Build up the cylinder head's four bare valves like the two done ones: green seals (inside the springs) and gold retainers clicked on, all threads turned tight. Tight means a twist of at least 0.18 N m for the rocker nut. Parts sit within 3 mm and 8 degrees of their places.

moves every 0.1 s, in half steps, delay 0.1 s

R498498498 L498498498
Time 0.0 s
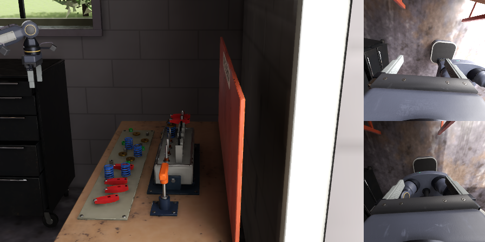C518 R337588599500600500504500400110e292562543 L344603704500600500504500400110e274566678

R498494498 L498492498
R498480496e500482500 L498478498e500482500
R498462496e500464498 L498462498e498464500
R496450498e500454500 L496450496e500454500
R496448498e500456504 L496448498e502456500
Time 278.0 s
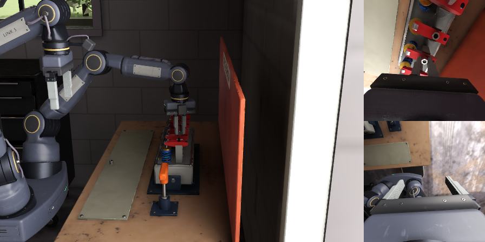C518 R420574529500600500496500400110e349546542 L498636638500600500597500525014e421569652

L496500502500498500500
hold
hold
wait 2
L496500500500540500500
L496500500500580500500
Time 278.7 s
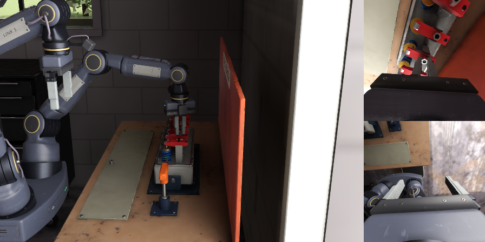C518 R420574529500600500496500400110e349546542 L498636638500600500597500525014e421569652

L496500502500602500500e507510525
L496500502500610500500
L498500502500614500500
L498500502500612500500
L498500500500610500500
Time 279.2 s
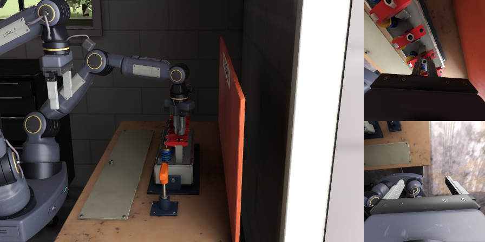C518 R420574529500600500496500400110e349547541 L498636638501600500576500435014e422570657

L498500500500612500500
L498500500500614500500
L498500500502610500500
L498500500502610500500
L498500500500612500500
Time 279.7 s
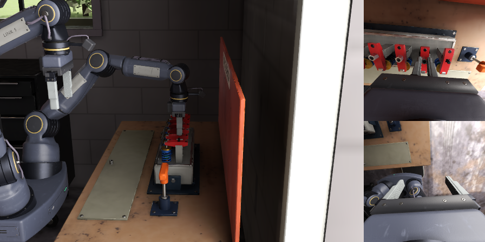C518 R420574529500600500496500400110e349547541 L498636638500600500484500401014e423572661

L498500500500612500500
L498500500500614500500
L498500498500610500500
L498500498500612500500
L498498500500486500500
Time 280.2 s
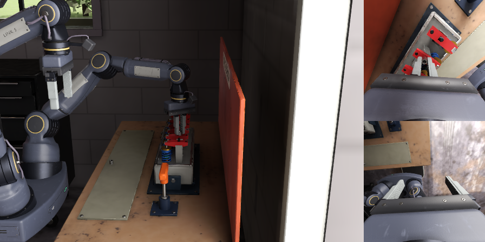C518 R420574529500600500496500400110e349547541 L498636638500600500408500462014e424575665

hold
hold
hold
hold
L498498500500514500500
L498498500500526500500
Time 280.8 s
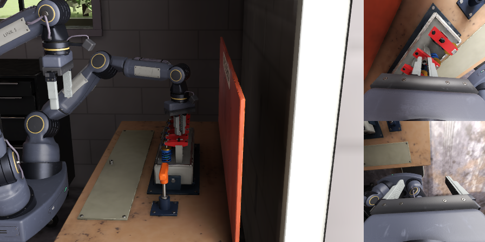C518 R420574529500600500496500400110e349547541 L498636638500600500414500448014e424574665

L498498500500522498500
hold
hold
L498498500500504500510
L498498500500504500509
hold
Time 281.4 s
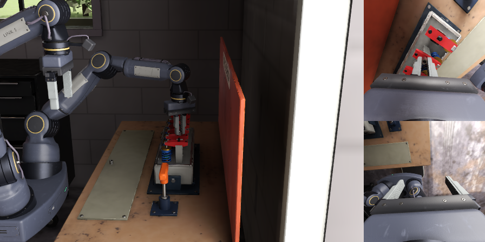C518 R420574529500600500496500400110e349547541 L498636638500600500409500459014e424574665

hold
hold
hold
L496498500
L496486500
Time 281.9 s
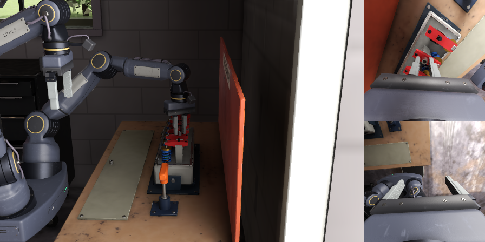C518 R420574529500600500496500400110e349547541 L498636638500600500408500460023e424574665

L496472500
L496450500
L490440505500498500503
L456460519500486500500
L419490533500472500500
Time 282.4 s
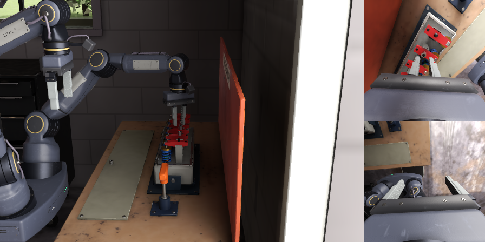C518 R420574529500600500496500400110e349547541 L497626638500600500409500459023e423573664

L402516541500462500500
L400534541500454500500
L405546536500452500500
L403552537500450500500
L405554536500452502500
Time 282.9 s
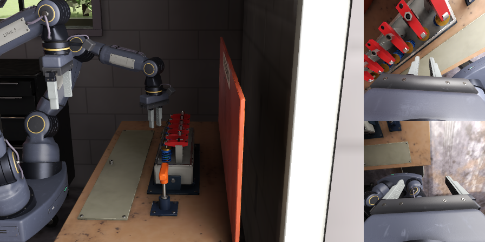C518 R420574529500600500496500400110e349547541 L472633648501600500431501427026e402559675

L408554538500452502500
L407558536500452500500
L409560536500452500500
L411562534500452502500
L413564534498450502500
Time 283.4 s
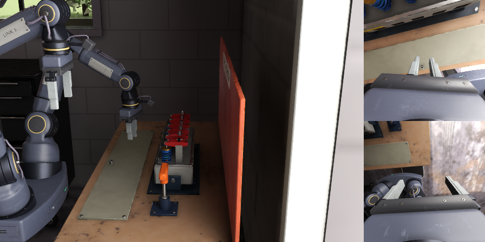C518 R419574529500600500496500400110e349547541 L448649658501600500469501405026e383553679

L415568533498452500500
L421568531500452500500
L436560525500452500500
L454548517500452500500
L473532511500458500500
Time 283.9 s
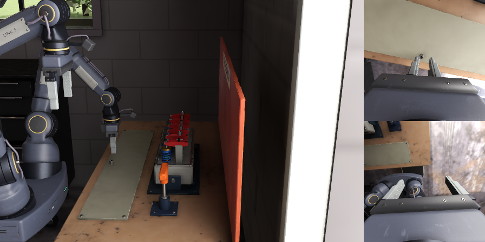C518 R419574529500600500496500400110e349547541 L429666666501600500514499401026e375552680

L485522506500464500500
L492514503500474502500
L498508500500484500500
L500502500500492500500
hold
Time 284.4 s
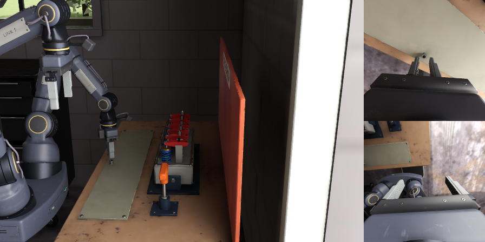C518 R420574529500600500496500400110e349547541 L426671667500600500539499408026e377553681

hold
L498512500502498500500
L498524500502494500500
L498530500
L498528500500496500500
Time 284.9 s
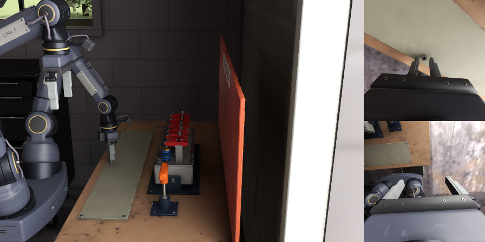C518 R420574529500600500496500400110e349547541 L426675667500600501542500409026e380553680

L498522502
L500510500
L498504500
hold
hold
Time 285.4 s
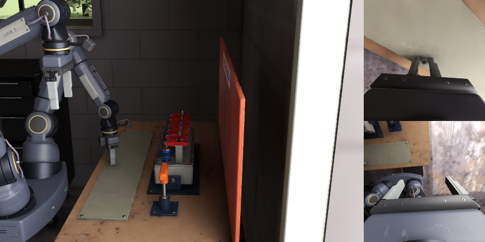C518 R420574529500600500496500400110e349547541 L426679667500600500543500410026e386555680

L500498500500500500474
hold
hold
hold
hold
hold
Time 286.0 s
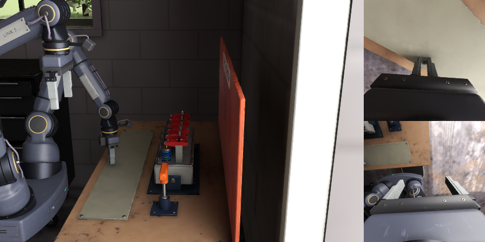C518 R420574529500600500496500400110e349547541 L426679667500600500543501410014e386555681

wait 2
L498486498
L500472498
L509454491
L520440484
L537432474500488500500
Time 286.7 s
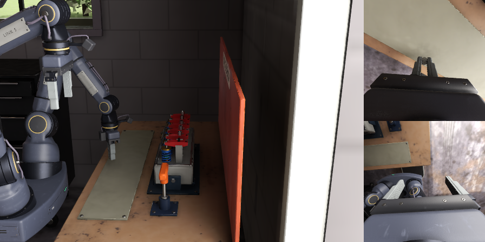C518 R420574529500600500496500400110e349547541 L428672666500600501543500410014e381553680

L551428466498472500500
L562430459498454500500
L566436457500442500500
L567442454500436500500
L569444452500436498500
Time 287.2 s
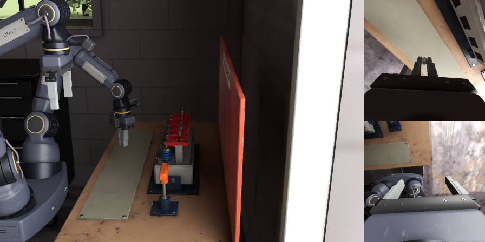C518 R420574529500600500496500400110e349547541 L443654656500600500573500431014e380552678

L571448452500436498500
L573450452500434500500e554510478
L573454452500436500500
L575456452500436498500
L575456450500434498500
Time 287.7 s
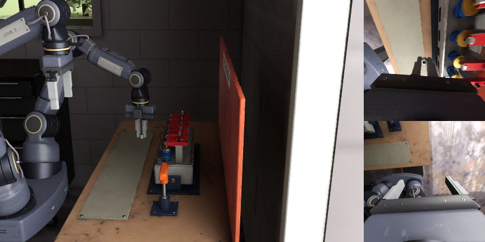C518 R420574529500600500496500400110e349547541 L463640643500600500599500484014e393554672

L575460450500434498500
L579462447500434500500
L579466449500436500500
L577470449500436498500
L571476454500434498500
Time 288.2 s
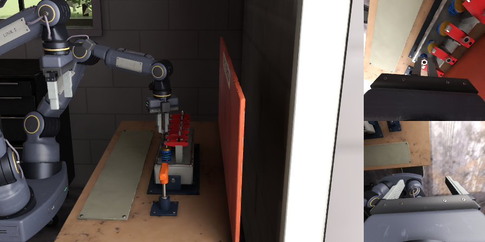C518 R420574529500600500496500400110e349547541 L484631630499600500591501542014e410560658

L560488461500434498500
L545498471500436498500
L526506483500446498500
L511508493500458498500
L502506500500474500500
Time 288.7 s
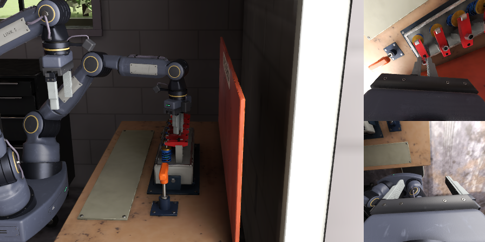C518 R420574529500600500496500400110e349547541 L497630622500600500555500584014e421570645

L498502500500484500500
L498502500500492500500
hold
hold
L498498502
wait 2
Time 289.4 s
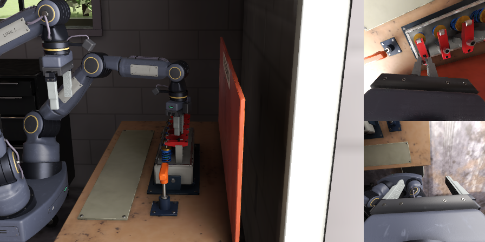C518 R420574529500600500496500400110e349547541 L497630621500600500546500589014e422570644

L498502502
L498506502
L498508502
L498508502
L496506502
L496506500500502500500
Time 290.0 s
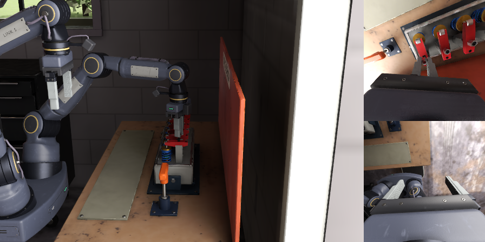C518 R420574529500600500496500400110e349547541 L497632622500600500546500589014e422571644

L498504500500516500500
L498504500500534500500
L498504502500558500500
L498504500500580500500
L498506500500592500500e508508521
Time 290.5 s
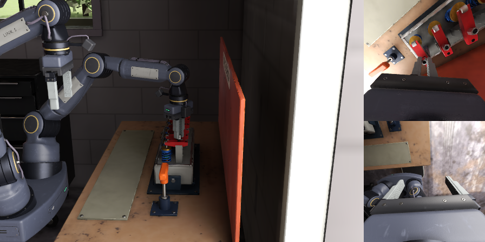C518 R420574529500600500496500400110e349547541 L497634622500600500571500570014e423571645

L498506500500590500500
L498502502498556500500
hold
hold
L498498502500500500500
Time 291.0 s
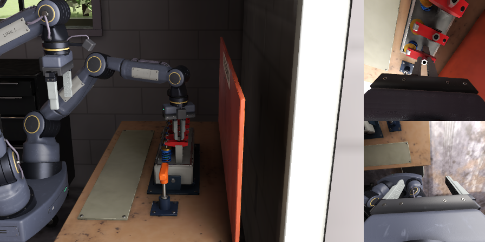C518 R420574529500600500496500400110e349547541 L497635622500600500597500526014e424572649

hold
L498498502500506500500
L498498502500538500500
L498498500500574500500
L498500500500594500500
L498500500500602500500
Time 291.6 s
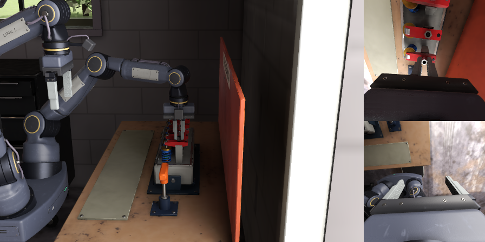C518 R420574529500600500496500400110e349547541 L497635622500600500600500490014e424572650

L498500500500606500500
L498502500500606500500
L498502500500604500500
L498502500500604500500
L498502500500604500500
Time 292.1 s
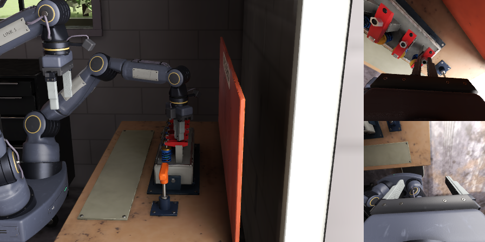C518 R420574529500600500496500400110e349547541 L498635622500600500549500413014e426574653

L498502500500606500500
L498500500500606500500e510514517
L496500500500606500500
L496500500500604500500
L496500500500606500500
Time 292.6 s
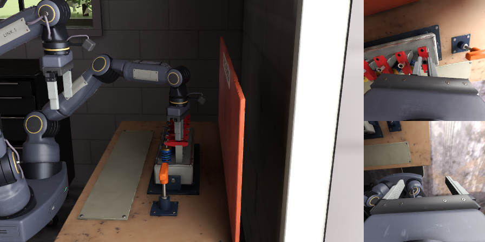C518 R420574529500600500496500400110e349547541 L498635621501600500456500410014e427576657

L496500500500606502500
L496500500500606500500
L496500500500604500500
L496500500500606500500
L496500500500606500500
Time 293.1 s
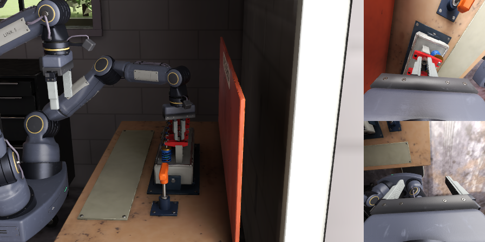C518 R420574529500600500496500400110e349547541 L497635621500600500401500485014e429578660

L496500500500604500500e511516513
L496500500500606500500
L496500502500606500500
L496500502500606500500
L498500502500604500500
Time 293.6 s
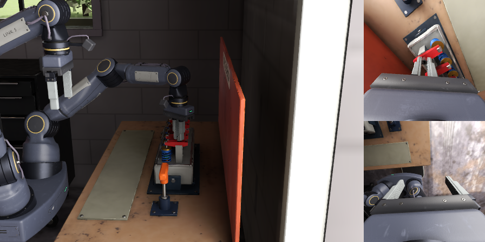C518 R420574529500600500496500400110e349547541 L497635621500600500431500572014e431581663

L498500502500606500500
L498500502500604500500
L498500502500598500500
L498500502500590500510e507514509
L498500500500560500508
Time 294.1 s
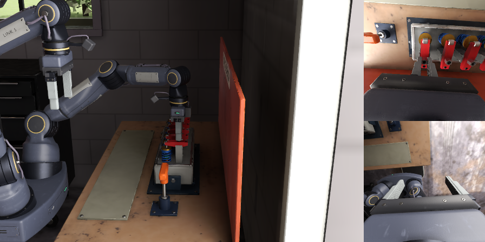C518 R420574529500600500496500400110e349547541 L497635621500600500517500599014e432584664

L498500500500526500500
L498500500500508500500
hold
hold
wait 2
L498498500500462498500
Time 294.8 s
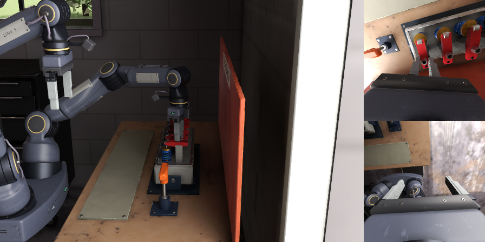C518 R420574529500600500496500400110e349547542 L497636622500600500536500593022e433585665

L498498500500422498500
L496496500500402500500
L496496500500394500500
L498498500500392500500e497496492
L498498500500390500500
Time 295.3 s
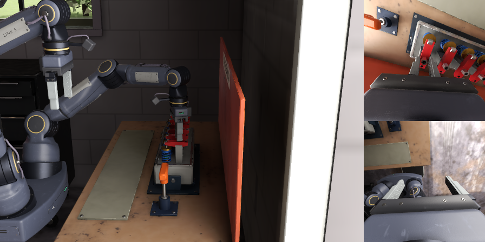C518 R420574529500600500496500400110e349547542 L497635622500600500472500596022e431583664

L498498500500392500500
L498498500500390500500
L498498502500390500500
L498498502500390500500
L498498500500394498500
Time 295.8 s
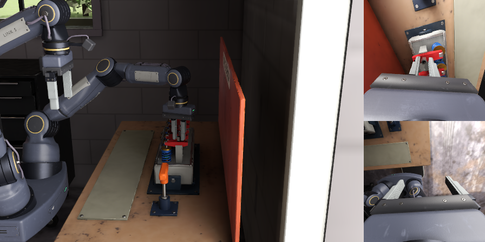C518 R420574529500600500496500400110e349547541 L497635621500600500404500528022e430580661

L498498500500392500500
L496498500500392500500e497496492
L498500500500390500500
L498500500500392500500
L498498500500392500500
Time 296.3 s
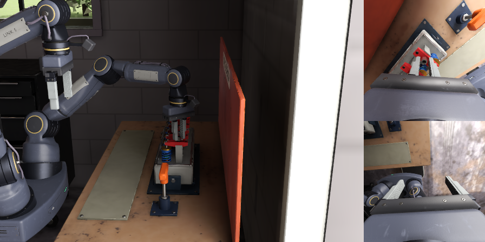C518 R420574529500600500496500400110e349547541 L497636621500600500424500435022e428578659

L496498500500394500500
L496498500500392500500
L498498502500392500500
L498498502500390498500
L498498500500392498500
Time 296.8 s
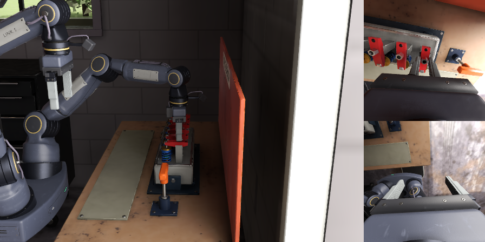C518 R420574529500600500496500400110e349547541 L497635621500600500514500401022e427575655

L496498500500394500500
L498498500500392500500e499498490
L498500500500392500500
L498500500500390500500
L498498500500392500500
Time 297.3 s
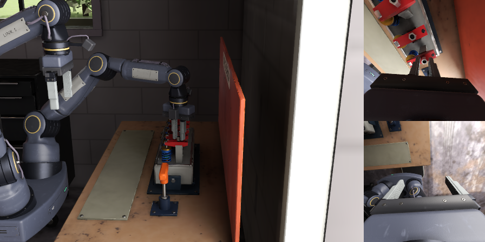C518 R420574529500600500496500400110e349547541 L497635621500600500590500457022e425573652

L498498500500390498500
L498500500500392498500
L496498502500394500500
L496498502500394500500
L498498500500410500500
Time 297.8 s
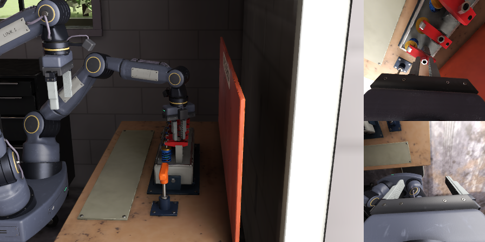C518 R420574529500600500496500400110e349547541 L497635621500600500586500552022e423572647

L498498500500428500500
L498500500500442500478e494498479
L496500500500462500500e493496471
L498498500500482498500
Le497500486
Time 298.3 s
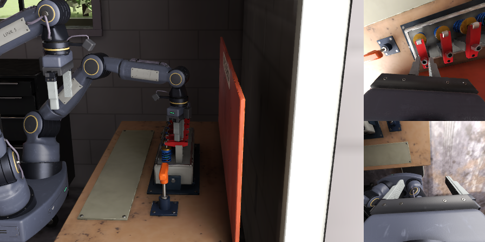C518 R420574529500600500496500400110e349547541 L497636621499600500539500592022e422571641

hold
hold
L496498500500500500500
hold
hold
L496498500500538500500
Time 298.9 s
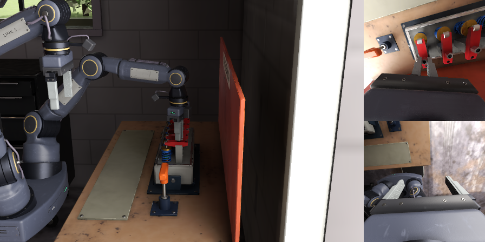C518 R420574529500600500496500400110e349547541 L497635621500600500536500593014e421570640

L496498500500578500500
L496498500500600500500
L496498500500608500500
L496500500500610500500
L496500500500608500500
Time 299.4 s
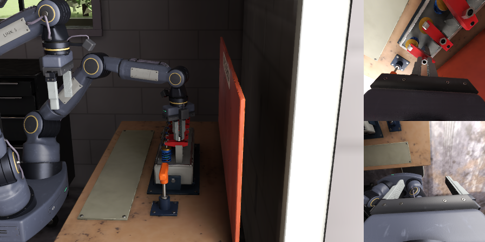C518 R420574529500600500496500400110e349547541 L497635621500600500590500544014e422570643

L496500500500610500500
L496500500500612502500
L496500500500610502500
L496500500500612500500
L496500500500610500500
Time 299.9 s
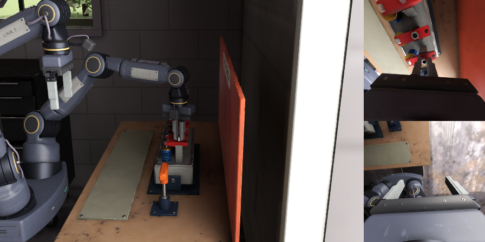C518 R420574529500600500496500400110e349547541 L497636621500600500585500448014e423572647

L496500500500608500500
L496500500500608500500
L496500500502606502500
L496500500502608500500
L498500500500610500500
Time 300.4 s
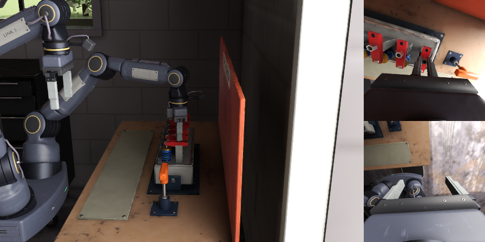C518 R420574529500600500496500400110e349547541 L497636621500600500502500400014e425573652

L498500500500606500500
L498500500500608500500
L498500500500608500500e512514517
L496498500500610500500
L496498500500608500500
